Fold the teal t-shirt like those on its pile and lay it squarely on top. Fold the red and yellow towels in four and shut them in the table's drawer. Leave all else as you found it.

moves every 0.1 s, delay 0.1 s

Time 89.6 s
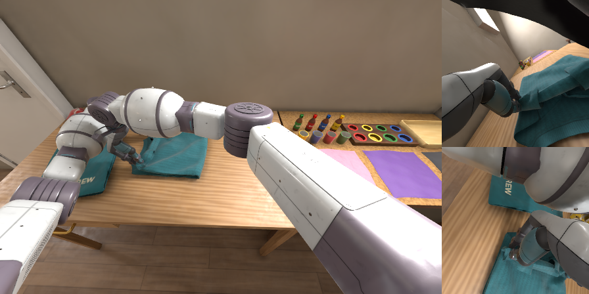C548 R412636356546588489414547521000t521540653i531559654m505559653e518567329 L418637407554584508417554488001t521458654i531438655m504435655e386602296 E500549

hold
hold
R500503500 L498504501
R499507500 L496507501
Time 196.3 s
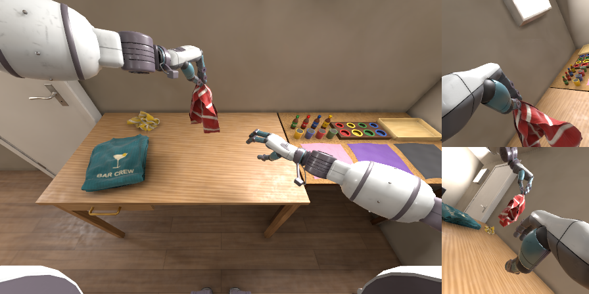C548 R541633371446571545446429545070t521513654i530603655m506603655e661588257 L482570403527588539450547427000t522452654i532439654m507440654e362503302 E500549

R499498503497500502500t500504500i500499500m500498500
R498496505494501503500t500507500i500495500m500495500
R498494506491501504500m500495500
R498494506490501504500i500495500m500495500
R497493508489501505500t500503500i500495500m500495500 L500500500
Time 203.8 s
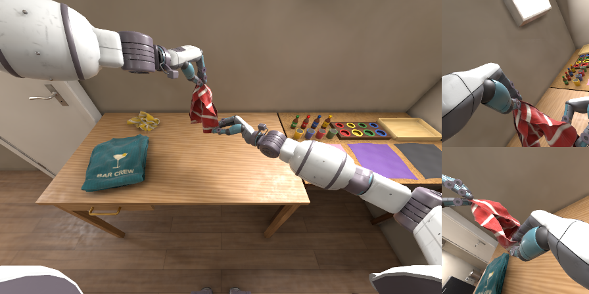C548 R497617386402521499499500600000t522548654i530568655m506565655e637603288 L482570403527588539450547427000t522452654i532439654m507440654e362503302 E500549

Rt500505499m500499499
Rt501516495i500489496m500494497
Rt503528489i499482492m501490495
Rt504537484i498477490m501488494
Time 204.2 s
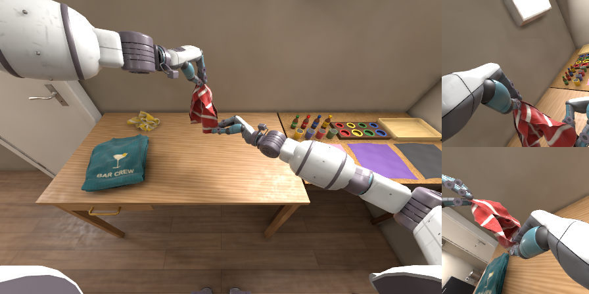C548 R497617386402521499499500600000t521548655i530565656m506563655e637603288 L482570403527588539450547427000t522452654i532439654m507440654e362503302 E500549

Ri498479490
hold
hold
hold
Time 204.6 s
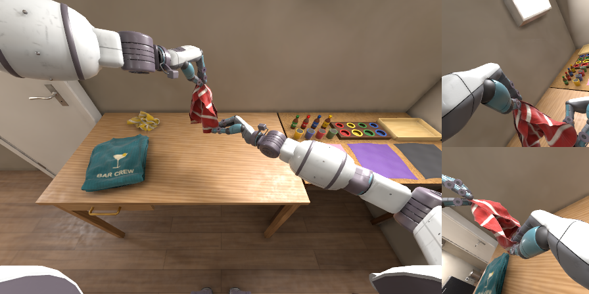C548 R497617386402521499499500600000t522551654i532565656m506560654e637603288 L482570403527588539450547427000t522452654i532439654m507440654e362503302 E500549

hold
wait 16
R503494500501500497500e505490503 L499502499
R506489501501500494500 L498504498501501500500
R508483502502500492500 L497506498502502499500
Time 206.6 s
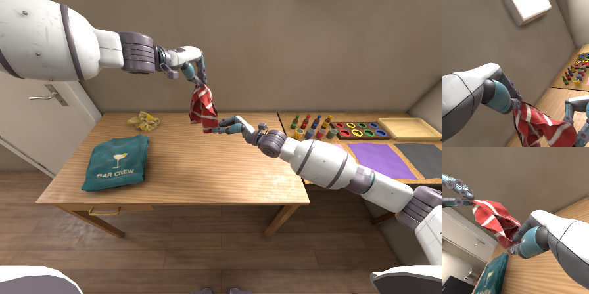C548 R497616386403523500499499600000t522551654i532565656m506560654e637602288 L482571403527588539450547427000t522452654i532439654m507440654e362504302 E500549

R508483501502499491500 L496507498e495509498
R509479502503499490500 L496509497501501498500e495507497
R511476504503499489500 L496507497502501499500e495506496
R512476502503499488500 L496510496502502499500e494510497
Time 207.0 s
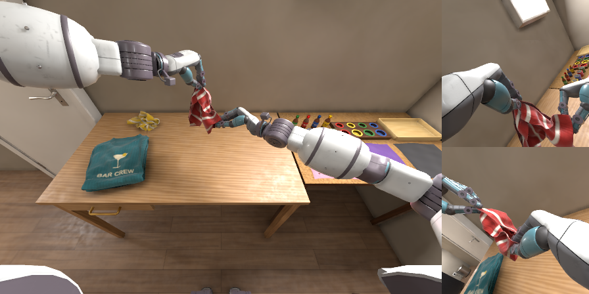C548 R501610387406534500499496600000t522551654i532565656m506560654e642592291 L481573402529587540450549429000t522452654i532439654m507440654e360507301 E500549

R513474502503499487500 L496511496502502498500e493512497
R512473502503499487500 L495512496501502498500e492514496
R512470504503499487500 L495509497502502498500e493513495
R511473503503498487500 L495509497502502498500
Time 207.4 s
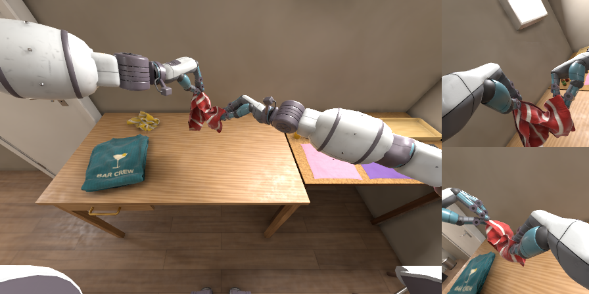C548 R506600388413549501497492600000t522552654i532566656m506560654e646577295 L479577401531585541449552432000t522452654i532439654m507440654e357511299 E500549

R512475502503499487500 L496512496502502499500
R511476502503499487500 L496510496502502499500e493513496
R510475502503499488500 L496509497e494510496
R509478503502499489500 L496508497501501498500e495510496
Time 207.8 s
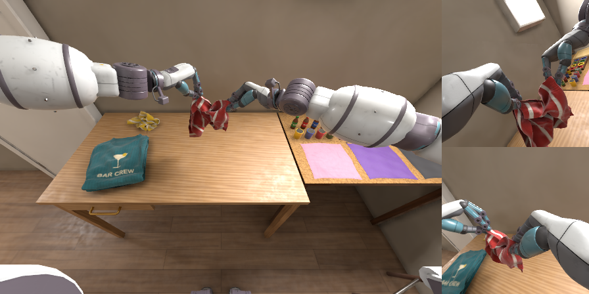C548 R511589389424565503494488599000t522552654i532566656m506560654e649565297 L477582400534583543448555435000t522452654i532439654m507440654e355517298 E500549

R509480503502499490500 L496508497501501498500e495510496
R507483502502499492500 L497506498502501499500e496508497
R506486501502499493500 L498506498501501499500e497506498
R504491500 Le498503498
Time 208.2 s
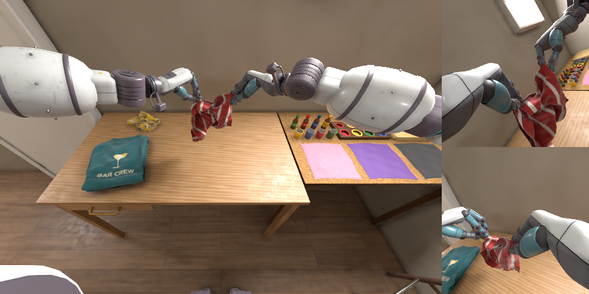C548 R515583390432574504492487599000t522552654i532566656m506560654e650556299 L476585399536582544448557436000t522452654i532439654m507440654e353521296 E500549

L499501500500501500500
hold
L500500500
hold
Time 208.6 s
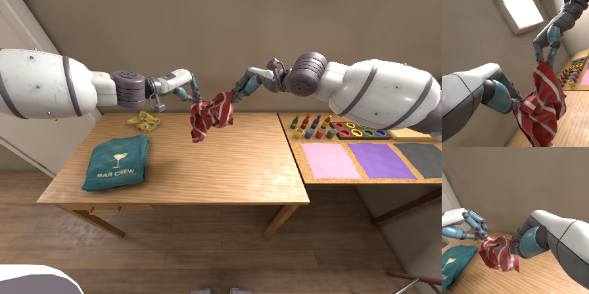C548 R516580390435576505491486599000t522552654i532566656m506560654e650554299 L476585399537582544448557437000t522452654i532439654m507440654e352522296 E500549

hold
R499500501
hold
hold
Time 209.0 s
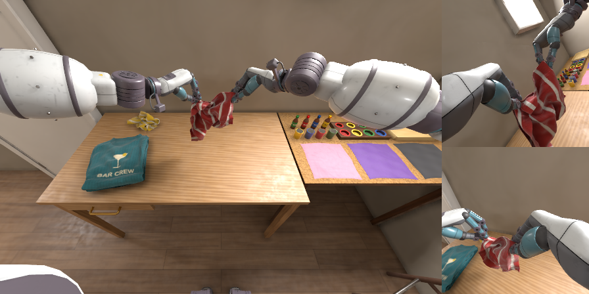C548 R516581390435576505491486599000t522552654i532566656m506560654e650554300 L476585398537582544448557437000t522452654i532439654m507440654e352521296 E500549

R500500500
hold
hold
hold
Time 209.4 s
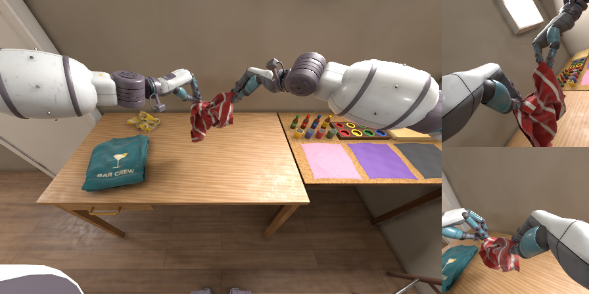C548 R516581391435576505491486599000t522552654i532566656m506560654e650554300 L476585398537582544448557437000t522452654i532439654m507440654e352521296 E500549

hold
hold
R500498500501500498500 Lt503469486i497519491m499508495
R500496500502500496500 Lt501485494i498502499m498496499
R499494500502500495500 Lt500510499i499480503m499475503e501495501
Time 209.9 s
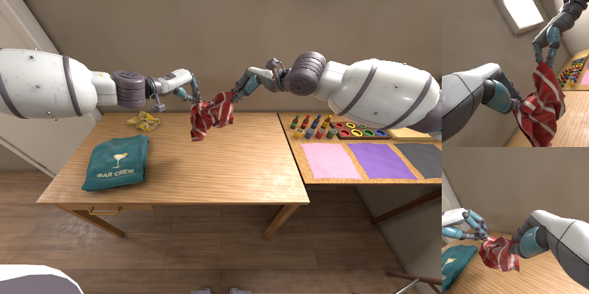C548 R516580391436577505490485598000t522552654i532566656m506560654e649554300 L476585398537582544448557437000t521452654i530439655m506441654e352521296 E500549

R499493500502501494500 L499500500t501524500i500472501m500470502
R499492500503501493500 Lt501529500i499473499m501476500e501494500
R499490501504500493500 L498500499t500519500i500482498m500486498
R500489501504500492500 L498499499i500493499m500494499e500493498
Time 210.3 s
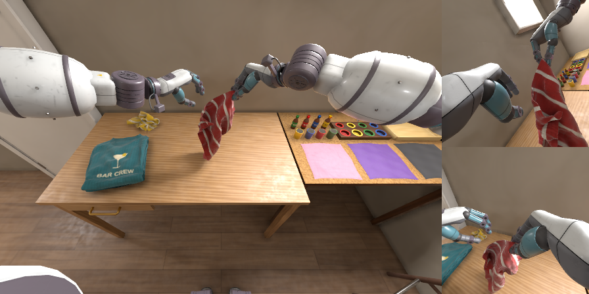C548 R516578390442581508490483598000t522552654i532566656m506560654e648552301 L476585398537582544448557437037t522471653i530414656m506413655e353520296 E500549

R500491500504500491500 L497502498t500501500e500494499
R500488500504500491500 L497500498e500494498
R500487501504500491500 L496500498e499496497
R500485501504500490500 L495499498501500500500e497499495
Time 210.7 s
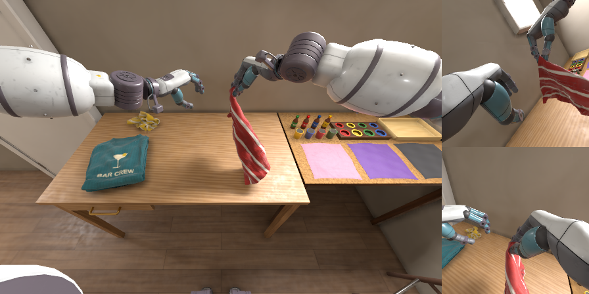C548 R516573391453587514488478597000t522552654i532566656m506560654e647548304 L474585398537582544448557437050t521478653i530407655m506407654e353518295 E500549

R500486501505500490500 L493502496501500499500e495505494
R500484501506501490500 L490503494502501498500e490512489
R500483501505501491500 L486504492503502497500e486519484
R500483500505501491500 L482506489504503497500e482524478
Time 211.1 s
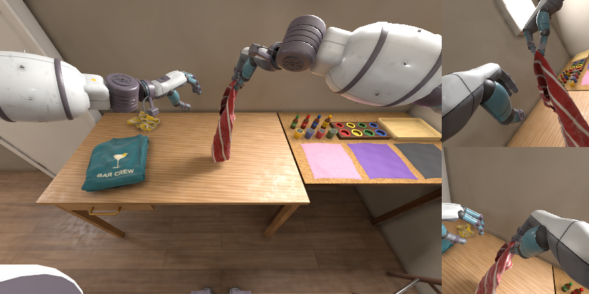C548 R517568392465591521485473595000t522552654i532566656m506559654e644543308 L471586396538580545448560439050t521478653i530407655m506407654e350519292 E500549

R501482501505501491500 L479508487504503496500e482522475
R501482501505502491500 L477510485503502496500e483517474
R502482501505502491500 L475510485503502497500e484513473
R502484501505501492500 L474512484502502498500e485512472
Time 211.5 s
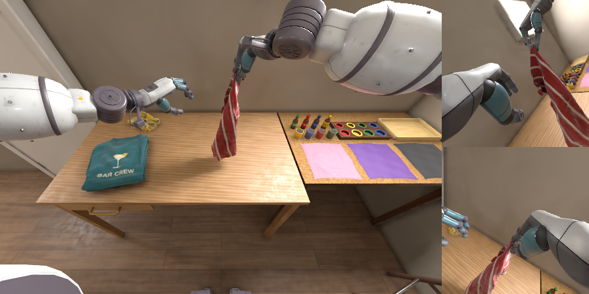C548 R518560393477593528484468593000t522553654i532566656m506559654e642538311 L463589391544576548449565444050t521478653i530407655m506407654e344527283 E500549

R502484502504501493500 L475510485502502498500e487510473
R502484501504501493500 L476509486502502497500e489508475
R501486501503501493500 L478510486502502498500e490508477
R501488501503501494500 L480510487502502498500e492505480
